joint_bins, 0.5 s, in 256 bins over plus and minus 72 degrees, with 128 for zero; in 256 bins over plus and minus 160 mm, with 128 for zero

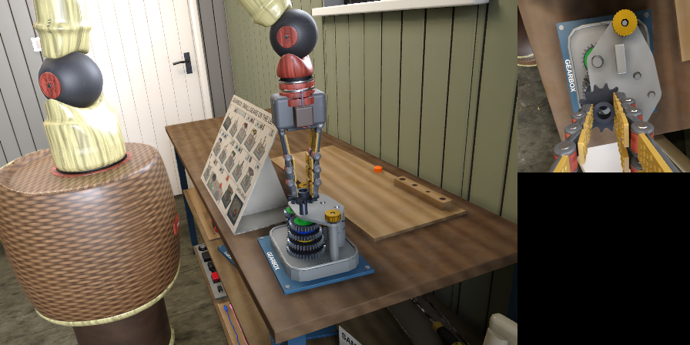R joints 22 8 36 98 0 39 61, 505 -189 181, 0 0 -100, 99 12 0, 23. Torso joints 252. Base. Camera 428 -911 494, -1 93 -36, 99 -3 -10

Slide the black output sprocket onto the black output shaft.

128 130 129 128 128 126 127 27 128 128 128 128
